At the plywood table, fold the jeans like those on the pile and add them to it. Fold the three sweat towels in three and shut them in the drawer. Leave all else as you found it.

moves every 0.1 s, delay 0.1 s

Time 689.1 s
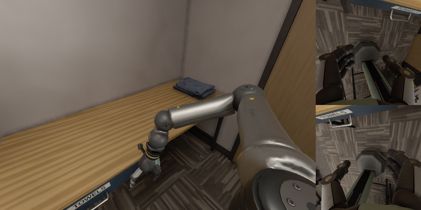C531 R486655339471595489573530562091t500445645i523554647m500554647r477554647e577560350 L394649266525595520574468560070t500545645i523457647m500457647r477457647e369557181 E460532

hold
hold
hold
hold
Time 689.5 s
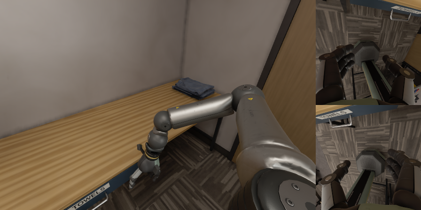C531 R486655339471595488573530562091t500445645i523554647m500554647r477554647e577560350 L394649266525595521573468560070t500545645i523457647m500457647r477457647e370557181 E460531

hold
hold
hold
hold
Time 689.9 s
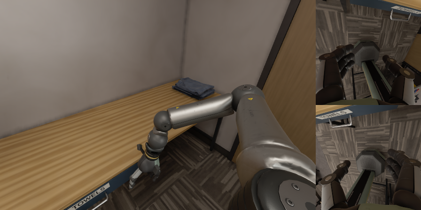C531 R486655339471595488573530562091t500445645i523554647m500554647r477554647e577560350 L394649266525595521573468560070t500545645i523457647m500457647r477457647e370557181 E460531

done
